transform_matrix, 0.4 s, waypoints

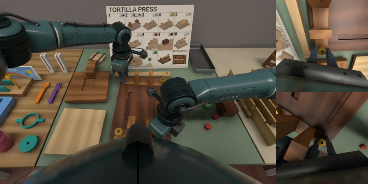R 283 -81 67, 0 1 -100, 69 -73 0, 25. L 549 62 63, 0 1 -100, -95 32 1, 27. Base. Head 0 51. Camera 105 0 505, 63 0 -78, 0 -100 0
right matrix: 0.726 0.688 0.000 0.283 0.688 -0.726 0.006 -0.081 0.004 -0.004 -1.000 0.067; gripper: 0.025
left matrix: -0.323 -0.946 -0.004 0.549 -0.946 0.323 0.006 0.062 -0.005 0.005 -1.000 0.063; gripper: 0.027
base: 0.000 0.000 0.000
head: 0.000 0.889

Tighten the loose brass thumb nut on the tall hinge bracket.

right matrix: 0.980 -0.198 0.000 0.282 -0.198 -0.980 0.004 -0.081 -0.001 -0.004 -1.000 0.067; gripper: 0.000
left matrix: -0.958 -0.287 -0.007 0.550 -0.287 0.958 0.008 0.064 0.004 0.009 -1.000 0.063; gripper: 0.000
